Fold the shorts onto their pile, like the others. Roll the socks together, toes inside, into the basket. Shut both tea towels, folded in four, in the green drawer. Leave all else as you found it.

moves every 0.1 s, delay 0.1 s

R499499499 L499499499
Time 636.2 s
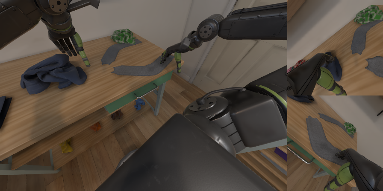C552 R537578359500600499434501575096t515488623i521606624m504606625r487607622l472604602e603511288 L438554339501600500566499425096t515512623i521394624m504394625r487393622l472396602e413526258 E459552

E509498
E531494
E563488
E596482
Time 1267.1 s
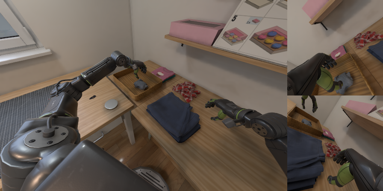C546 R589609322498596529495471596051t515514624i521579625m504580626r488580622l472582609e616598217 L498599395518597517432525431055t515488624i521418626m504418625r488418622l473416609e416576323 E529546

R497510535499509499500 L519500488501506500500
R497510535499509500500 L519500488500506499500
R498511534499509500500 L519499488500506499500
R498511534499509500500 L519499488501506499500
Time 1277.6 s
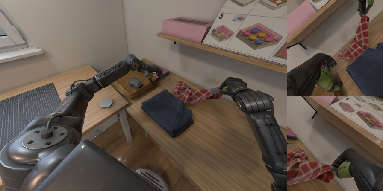C546 R607590343522585548534448578000t515539625i519553626m505551627r488547621l472549609e611599232 L523600380524596514417528452055t515488624i521418626m504418625r488418622l472416609e431580324 E529546

B473445456
B472442454
B472442453
B472444454
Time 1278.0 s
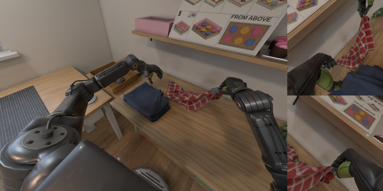C546 R606590344521585548534448578000t515539625i519553626m505551627r488547621l472549609e607599238 L522600381524596514417528452055t515488624i521418626m504418625r488418622l472416609e426580327 E529546

B474447457
B477452461
B481460467
B485469475
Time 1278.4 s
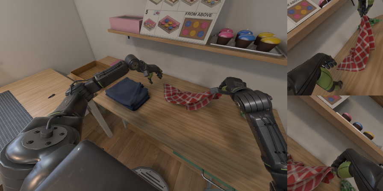C546 R605590345521585548534447578000t515539625i519553626m505551627r488547621l472549609e606599239 L521600382524596514417528452055t515488624i521418626m504418625r488418622l473416609e426580328 E529546

B491479483
B496490492
hold
hold
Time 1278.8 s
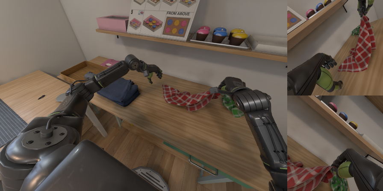C546 R605590346521585548534447578000t515539625i519553626m505551627r488547621l472549609e605599241 L521600382524596514417528452055t515488624i521418626m504418625r488418622l473416609e425580329 E529546

hold
hold
L502497496
hold
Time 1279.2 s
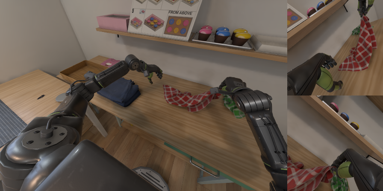C546 R606590345521585548534448578000t515539625i519553626m505551627r488547621l472549609e607599238 L522601381524596514417528452055t515488624i521418626m504418625r488418622l472416609e427580327 E529546

hold
hold
hold
E495500
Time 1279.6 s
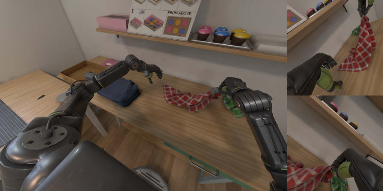C546 R606590345521585548534447578000t515539625i519553626m505551627r488547621l472549609e607599238 L522600382524596514417528452055t515488624i521418626m504418625r488418622l472416609e427580327 E529546

E475500
E445500
E417500
E404500
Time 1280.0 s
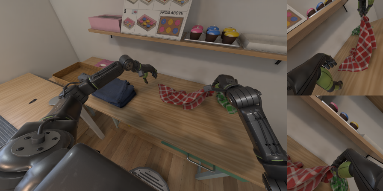C546 R595590354517585550527447581000t515539625i519553626m505551627r488547621l472549609e605599248 L508600383523596516422528445055t515488624i521418626m504418625r488418622l472416609e418580320 E524546

E412500
E441500
hold
hold
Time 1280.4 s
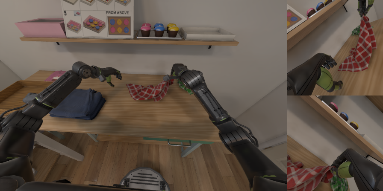C546 R543590379498585552496447585000t515539625i519553626m505551627r488547621l472549609e591599284 L451600375515596523447528420055t515488624i521418626m504418625r488418622l472416609e390580284 E502546

hold
hold
hold
hold
R500495497502499500500
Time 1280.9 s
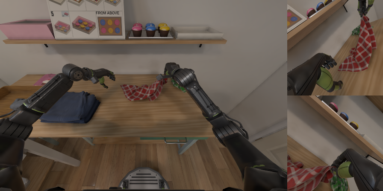C546 R537590381496585552493447585000t515539625i519553626m505551627r488547621l472549609e589599288 L446600373515596524450528418055t515488624i521418626m504418625r488418622l472416609e388580280 E500546

R500490495503499501500
R499488494503499501500
R499489494504499501500
R499487494505498501500
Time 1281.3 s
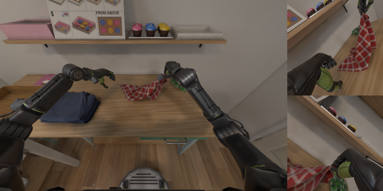C546 R536586379494583556492444583000t515539625i519553626m505551627r488547621l472549609e589599287 L446600373515596524450528418055t515488624i521418626m504418625r488418622l472416609e388580280 E500546

R498484493505498501500
R498481492506498501500
R497479491507497501500
R497480490507497501500
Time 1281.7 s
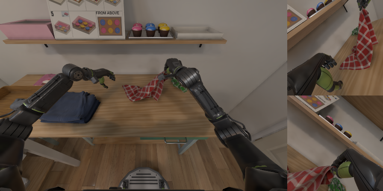C546 R535579377491578562490437577000t515539625i519553626m505551627r488547621l472549609e591600287 L446600373514596524450528418055t515488624i521418626m504418625r488418622l472416609e388580280 E500546

R497480490507497501500
R497479491507497501500
R497479491507497501500
R498481492507497501500
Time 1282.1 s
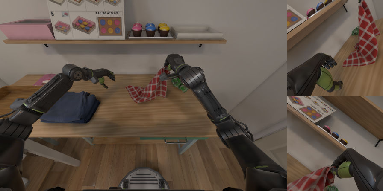C546 R533571374487571570488429570000t515539625i519553626m505551627r488547621l472549609e592599286 L446600373515596524450528418055t515488624i521418626m504418625r488418622l473416609e388580280 E500546

R498483492506497501500
R498486493505498501500
R499488494504499501500
R499489495504499501500
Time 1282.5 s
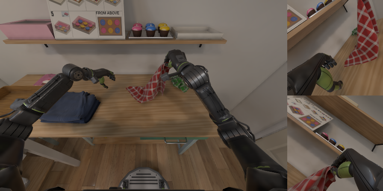C546 R532564371484565575486424563000t515539625i519553626m505551627r488547621l472549609e593599286 L446600373514596524450528418055t515488624i521418626m504418625r488418622l472416609e388580280 E500546

R499489496503499501500
R500493497502499501500
hold
hold
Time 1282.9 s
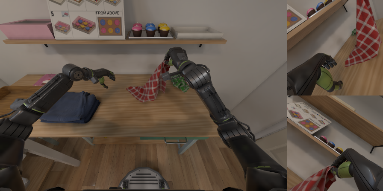C546 R531561370482562577486421560000t515540625i519553626m505551627r488547621l472549609e593599286 L446600373515596524450528418055t515488624i521418626m504418625r488418622l472416609e388580280 E500546

hold
hold
hold
hold
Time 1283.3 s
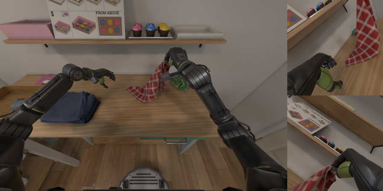C546 R531561370482562577486421560000t515540625i519553626m505551627r488547621l472549609e593599286 L446600373515596524450528418055t515488624i521418626m504418625r488418622l472416609e388580280 E500546

hold
hold
hold
hold
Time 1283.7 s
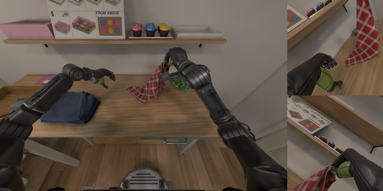C546 R531561370482562577486421560000t515540625i519553626m505551627r488547621l472549609e593599286 L446600373515596524450528418055t515488624i521418626m504418625r488418622l473416609e388580280 E500546

hold
R500499498
R498499498 B500499500
R496499498 B501497499
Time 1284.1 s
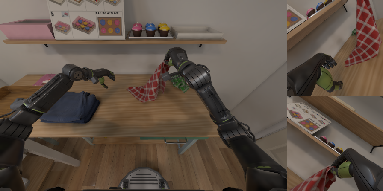C546 R531561370482562577486421560000t515540625i519553626m505551627r488547621l472549609e593599286 L446600373514596524450528418055t515488624i521418626m504418625r488418622l472416609e388580280 E500546

R495498498 B501495499
R495499498e497498504 B501493499
R493499498500499500500 B501492499
R490499497 B502490498
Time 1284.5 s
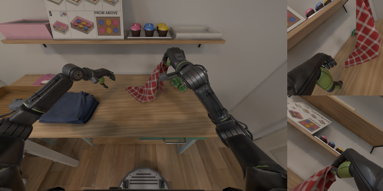C546 R529561370482562577486421560000t515540625i519553626m505551627r488547621l472549609e591599287 L446600373515596524450528418055t515488624i521418626m504418625r488418622l472416609e388580280 E500546

R487499497 B502489498
R486499497 B502487498
R485498497 B503487498
R485498496 B503486497
